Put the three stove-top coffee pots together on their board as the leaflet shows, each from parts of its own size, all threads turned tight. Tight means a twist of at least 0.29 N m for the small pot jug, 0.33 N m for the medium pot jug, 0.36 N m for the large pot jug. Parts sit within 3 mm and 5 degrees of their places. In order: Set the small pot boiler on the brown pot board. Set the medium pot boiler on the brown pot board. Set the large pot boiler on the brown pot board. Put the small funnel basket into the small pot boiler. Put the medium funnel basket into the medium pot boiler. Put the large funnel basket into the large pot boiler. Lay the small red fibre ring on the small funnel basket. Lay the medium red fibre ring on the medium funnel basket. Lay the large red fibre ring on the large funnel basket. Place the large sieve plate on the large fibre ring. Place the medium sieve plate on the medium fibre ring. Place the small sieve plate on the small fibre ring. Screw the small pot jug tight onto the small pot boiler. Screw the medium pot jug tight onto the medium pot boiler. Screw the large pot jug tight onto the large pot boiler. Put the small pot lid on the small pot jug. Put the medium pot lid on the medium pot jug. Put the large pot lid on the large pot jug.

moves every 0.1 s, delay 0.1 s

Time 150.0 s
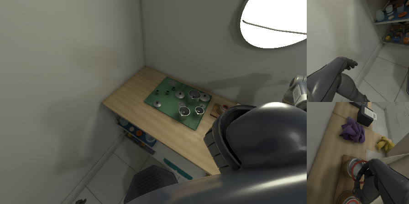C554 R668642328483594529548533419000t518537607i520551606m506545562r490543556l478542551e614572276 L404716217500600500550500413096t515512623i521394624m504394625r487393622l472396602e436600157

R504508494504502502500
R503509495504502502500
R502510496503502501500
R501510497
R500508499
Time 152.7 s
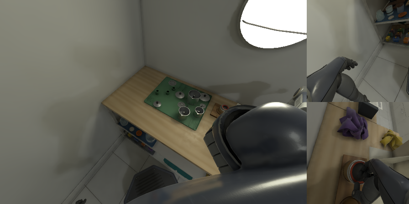C554 R671651324481591536543541419005t517533607i518561608m506543574r490541563l478540558e613577275 L404716217500600500550500413096t515512623i521394624m504394625r487393622l472396602e436600157

R499490500r500500502
R495488503500498500500
R491489507500495500500l500499501
R488491510499493500500
R485492513499491499500
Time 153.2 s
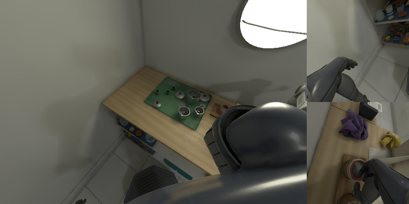C554 R670647326480591536546541421004t517533607i518561608m506543574r490540566l479540559e614574273 L404716217500600500550500413096t515512623i521394624m504394625r487393622l472396602e436600157

R482493517499489499500
R480494518498488499500
R477494521498487499500
R474494522498485499500e500495505
R473495523499484498500e500495504
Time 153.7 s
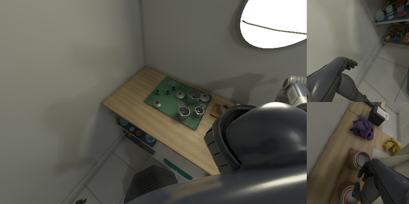C554 R660643335475593528562538431004t517533607i518561608m506543574r490540566l479539560e614573274 L404716217500600500550500413096t515512623i521394624m504394625r487393622l472396602e436600157

R473495523499484498500e500495506
R472495522499484498500
R472495522499484498500
R472496522499485498500
R471496522499485498500
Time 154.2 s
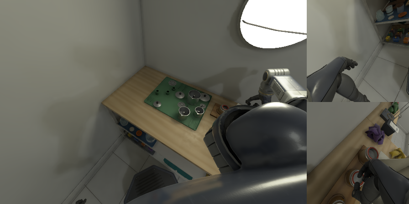C554 R645641347471594517581533452004t517533607i518561608m506543574r490540566l479539560e614571277 L404716217500600500550500413096t515512623i521394624m504394625r487393622l472396602e436600157

R470496521499484498500e498496512
R471496520499484498500e498494512
R471496520499484498500e497496512
R470496520500484498500e497497512
R470497519500484498500
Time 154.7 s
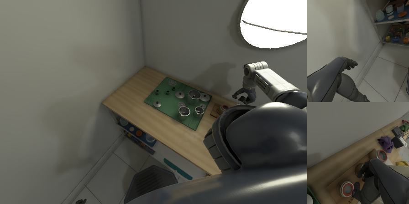C554 R629640359472596506593529478004t517533607i518561608m506543574r490540566l479539560e612569284 L404716217500600500550500413096t515512623i521394624m504394625r487393622l472396602e436600157

R470497519500484498500
R470497518500484498500
R470497518500484498500
R469497517500484497500e495496513
R468497517501485497500e495494513
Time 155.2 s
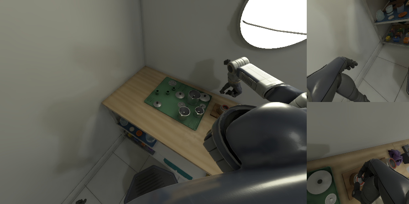C554 R613638369475597497597525508004t517533607i518561608m506543574r490540566l479539560e610569291 L404716217500600500550500413096t515512623i521394624m504394625r487393622l472396602e436600157

R469497516501485498500
R469497516501484498500
R469497516501484498500
R468497515501484498500
R468497514501484498500e492497514
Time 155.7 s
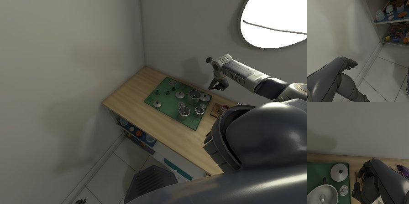C554 R596637378481598492591520537004t517533607i518561608m506543574r490540566l479539560e607567299 L404716217500600500550500413096t515512623i521394624m504394625r487393622l472396602e436600157

R468497514502484498500e492495514
R468497514502484498500
R467498513502484499500
R467497513502485499500
R467498512502485498500
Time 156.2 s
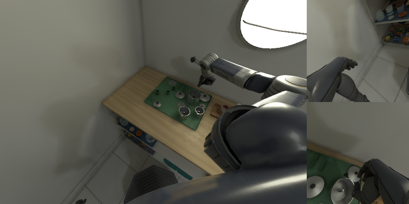C554 R578636386488599490576516563004t517533607i518561608m506543574r490540566l479539560e602566306 L405716217500600500550500413096t515512623i521394624m504394625r487393622l472396602e436600157

R467498512502484498500e489498514
R467498511502484499500e490497512
R468497511502484499500
R467498510502484499500
R466498510503484499500
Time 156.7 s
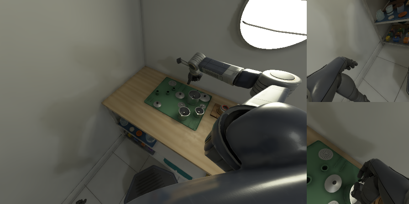C554 R560636393494599490554511584004t517533607i518561608m506543574r490540566l479539560e596566314 L405717217500600500550500413096t515512623i521394624m504394625r487393622l472396602e436601157

R466497510503484499500
R466497509502485499500e487499512
R467498509502485500500e487498512
R467498509503484500500e488501510
R466497508503484500500e487503510
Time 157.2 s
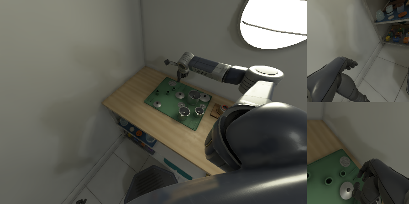C554 R543635399498600493529507595004t517533607i518561608m506543574r490540566l479539560e589567320 L405717217500600500550500413096t515512623i521394624m504394625r487393622l472396602e436601157

R465497507503484500500e486502510
R466498507503484500500e486501510
R469499506503486500500e487500509
R473499505502488500500
R478498504502490500500
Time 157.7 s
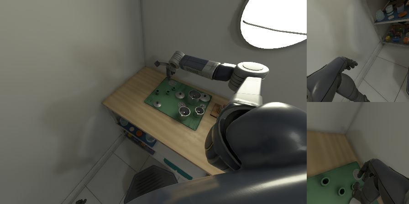C554 R523634404500600498497502600004t517533607i518561608m506543574r490540566l479539560e581567326 L405716217500600500550500413096t515512623i521394624m504394625r487393622l472396602e436600157

R484498502501493501500
R493499500501496501500
R498499499
hold
hold
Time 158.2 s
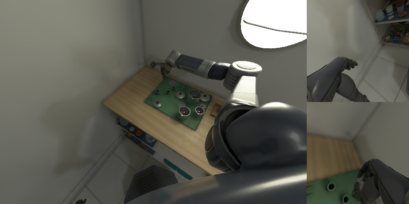C554 R516633406500600500485500599004t517533607i518561608m506543574r490540566l479539560e578568328 L405716217500600500550500413096t515512623i521394624m504394625r487393622l472396602e436600157

hold
hold
R501500499
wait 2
R501499499
hold
B501500499
B505504491
B513511477
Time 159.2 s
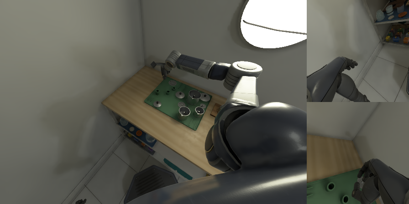C554 R516633406500600500485500599004t517533607i518561608m506543574r490540566l479539560e579568328 L405716217500600500550500413096t515512623i521394624m504394625r487393622l472396602e436600157

B522519461
B529524447
B535528438
B538530434
B538530434
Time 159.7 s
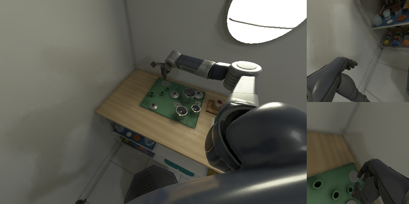C554 R516633406500600500485500599004t517533607i518561608m506543574r490540566l479539560e578568328 L404716217500600501550500413096t515512623i521394624m504394625r487393622l472396602e436600157

B535527439
B529523448
B522518460
R503498497500500500500 B513511475
hold
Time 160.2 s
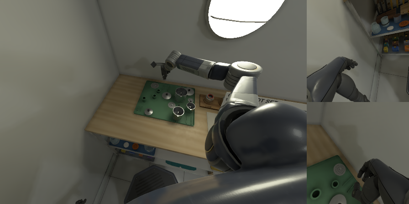C554 R517633405500600500485500599004t517533607i518561608m506543574r490540566l479539560e580568327 L405716217501600500550500413096t515512623i521394624m504394625r487393622l472396602e437600156

hold
R503499499
hold
hold
hold
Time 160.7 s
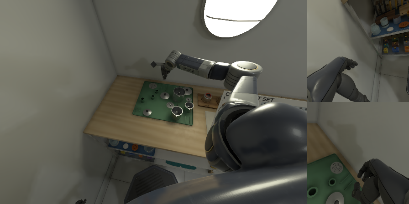C554 R516633406500600500485500599004t517533607i518561608m506543574r490540566l479539560e578568328 L404716217500600500550500413096t515512623i521394624m504394625r487393622l472396602e436600157

hold
hold
hold
hold
R500501499 L500501500
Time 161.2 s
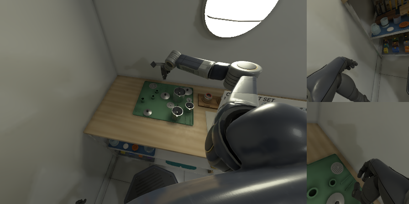C554 R516633406500600500485500599004t517533607i518561608m506543574r490540566l479539560e578568328 L405716217500600500550500413096t515512623i521394624m504394625r487393622l472396602e436600157

R500506499e499507500 L500506500e500507500
R500513499e499514500 L500514499e500514500
R500517499e500518500 L500518499e500518500
R500515499e500517500 L500516500e500517499
R500510499 L500510500e500511499
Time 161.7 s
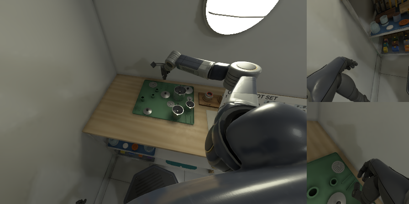C554 R516634406500600500485500599004t517533607i518561608m506543574r490540566l479539560e578568328 L405716217500600500550500413096t515512623i521394624m504394625r487393622l472396602e436600157

hold
hold
hold
hold
hold
Rt500497504i499505506m500500504
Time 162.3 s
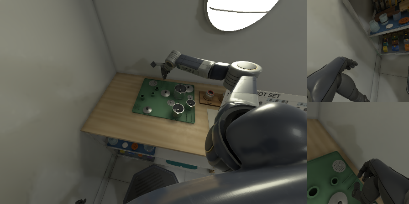C554 R516633406500600500485500599004t517533607i518561608m506543574r490540566l479539560e578568328 L405716217500600500550500413096t515512623i521394624m504394625r487393622l472396602e436600157

Rt500485514i498518515m499504521
Rt500471518i502534517m498525542
Rt500464512i505536509m499549545
Rt499471504i506523502m501557529
Rt498483499i504509499m502536509
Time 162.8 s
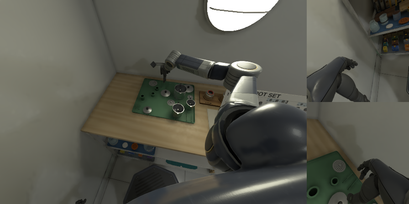C554 R516633406500600500485500599072t517500625i520598625m504576622r490540566l479539560e578568328 L405716217500600500550500413096t515512623i521394624m504394625r487393622l472396602e436600157

Rt498492498i502505499m502520500
hold
Rm500505500
hold
hold
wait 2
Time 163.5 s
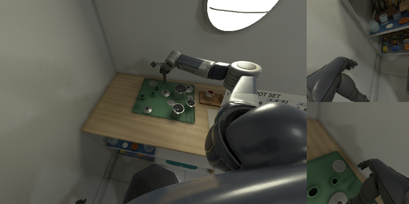C554 R516633406500600500485500599096t515488623i523606624m506606625r490540566l479539560e578568328 L405716217500600500550500413096t515512623i521394624m504394625r487393622l472396602e436600157

hold
Re498494502
Re497486503
Re496479504
Re496479504
hold
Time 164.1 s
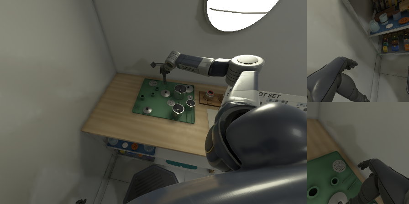C554 R516633406500600500485500599096t515488623i523606624m506606625r490540566l479539560e578562329 L405716217500600500550500413096t515512623i521394624m504394625r487393622l472396602e436600157

Re498494501
hold
hold
hold
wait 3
R494506504500497499500t500510502i500493501m500496500
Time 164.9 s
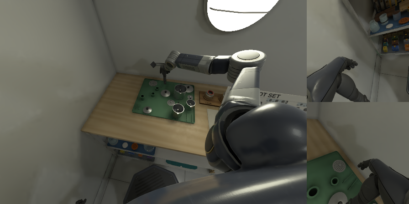C554 R516634406500600500485500599096t515488623i523606624m506606625r490540566l479539560e577559329 L405716217500600500550500413096t515512623i521394624m504394625r487393622l472396602e436600157

R486514509501494498500t500518502i500485501m500488500
R478522515501491497500i501486501
R473527519501489496500t500512500i501488500m500489500
R473528518502489496500t500511500i500488500m500488500
R476525516502490496500t500514500i500488500m500488500
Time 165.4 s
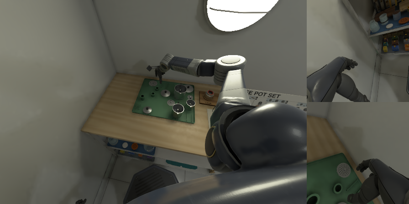C554 R508643412505600500473501596072t515506625i524590625m506594625r490540566l479539560e566567333 L405716217500600500550500413096t515512623i521394624m504394625r487393622l472396602e436600157

R482519512502492497500t500514500i500488500m500488500
R487513508502494498500t500510500i500488500m500488500
R493506504t500509500i500488500m500488500
Rt500508500i500493500m500488500
R501499500t500503500i500494500m500493500
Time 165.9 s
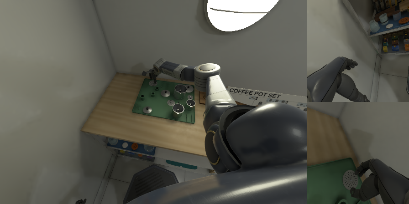C554 R499652418509599504460501592036t515522625i524571626m506575626r490540566l479539560e552575335 L405716217500600500550500413096t515512623i521394624m504394625r487393622l472396602e437600157

Rt500504500m500494500
Rt500504499i500497499m500498499
R500500500500499500500t500501500i500499500m500499500
R499501503500496500500t500501500m500498500
R498503506500493500500
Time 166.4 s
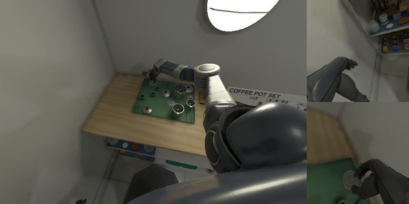C554 R499653419509599504460500591021t515529624i524565625m506566625r490540566l479539560e552576335 L405716217500600500550500413096t515512623i521394624m504394625r487393622l472396602e436600157

R499506508500492500500
R500510506500493501500
R500513503501495500500
R501514501501498500500
R501511500
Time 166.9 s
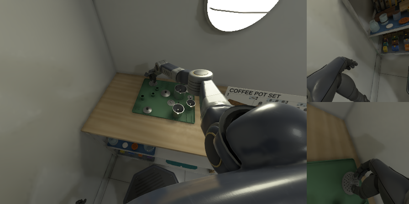C554 R498657422509599505449500586021t515529625i524565626m506565625r490540566l479539560e546582334 L405716217500600500550500413096t515512623i521394624m504394625r487393622l472396602e437600157

R500508498
R500503499500500500500
hold
hold
Rt500502500i500498500m500498500
